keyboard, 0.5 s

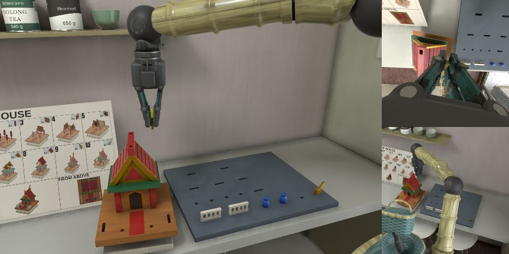R -106 246 706, 0 100 -1, 100 0 8, 9. Camera 535, -1 36 93, 100 2 0

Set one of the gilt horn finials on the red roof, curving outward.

> a52 f2 s3 q6 x8
